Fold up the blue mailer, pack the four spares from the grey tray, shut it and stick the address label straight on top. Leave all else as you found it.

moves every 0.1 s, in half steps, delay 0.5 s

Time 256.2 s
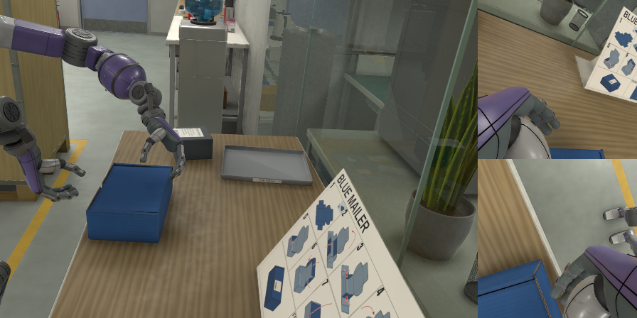C525 R419626473573542554466591475032t515523625i521570625m504571625r488571621e370570388 L463623501480548415409459498068t514495624i521411625m504411626r488411622e390572583

hold
hold
hold
hold
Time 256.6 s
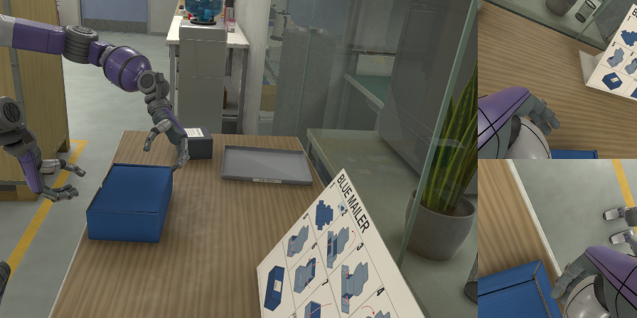C525 R419626473573542554466591475032t515523625i521570625m504571625r488571621e370570388 L464619502476546414413451498069t515495624i521411625m504411625r488410622e391570582

L494502514509498493500t500493500i500505500m500505500r500504500
L489502534517494485500t500488500i500511500m500510500r500510500
R500500500 L484500561526490474500t500486500i500513500m500512500r500512500
L476502577532486466500t500488500i500512500m500512500r500512500
L474502576532486466500t500490500i500510500m500511500r500511500e467426553
L473504566529490471500t500498500i500502500m500501500r500506500e464468548
L478504560527490472500t500503500i501500500m500501500r500501500e456516550
L478506569531488468500t500499500i500502500m500502500r500502500e445542555
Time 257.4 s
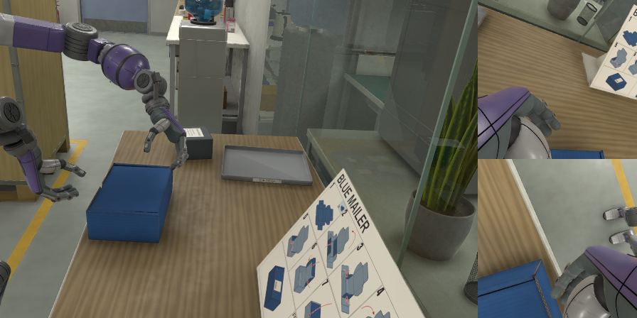C525 R419626473573542554466591475032t515523625i521570625m504571625r488571621e370570388 L463620505480552417410456494059t515490624i521416625m504416625r488414622e390567585

L476506584537486462500i500503500m500503500e439542555
L471506596542484457500t501490499i500506499m500503499e434538552
L468508600545482452500t500498500i500501500m500501500e432536546
L469508598545482452500t500497500i500502500m500502500e439530536
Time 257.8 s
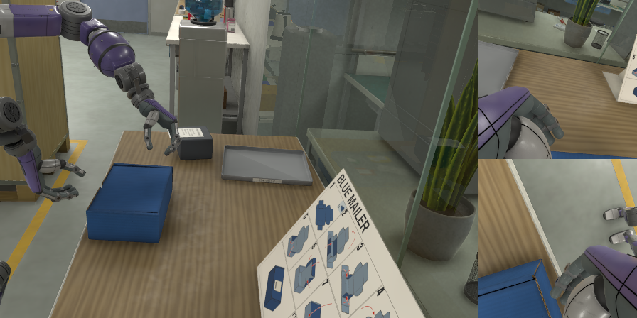C525 R419626473573542554466591475032t515523625i521570625m504571625r488571621e370570388 L459621520501571429404480479034t515477624i521429625m504428625r488428622e383556596

L468512600547482452500t499502501i500499501m500501501e442530531
L469514598545482454500e452528522
L468514600545482454500i500499500e457526516
L470516600545482454500e465526510
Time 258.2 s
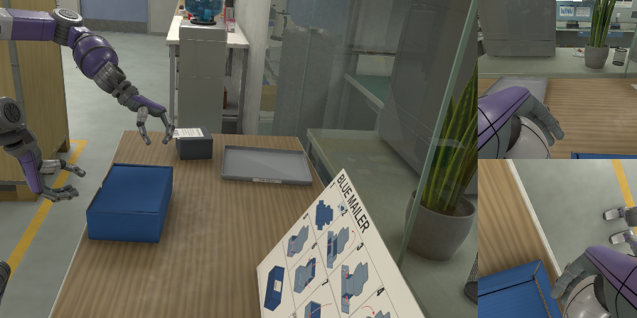C525 R419626473573542554466591475032t515523625i521570625m504571625r488571621e370570388 L454623540531583454407516467028t516474624i521432625m504430625r488430622e367565609

L470518600545482454500e474528505
L474524593544484456500e487532497
L484532582537486462500e501536489
L498542565527488472500e515540479
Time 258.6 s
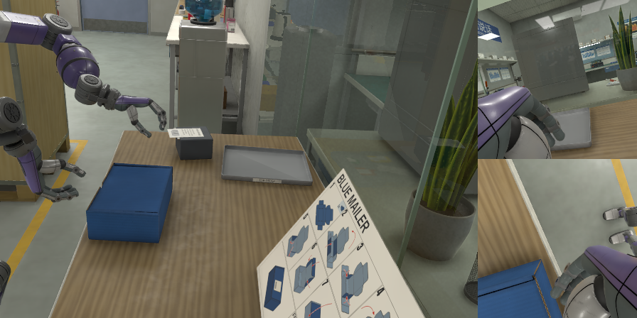C525 R419626473573542554466591475032t515523625i521570625m504571625r488571621e370570388 L449624559559579482421551467029t515475624i521431626m504431626r488430622e358570614

L514558544518492482500e527544472
L523560523
L524554510503498497500
L516530506
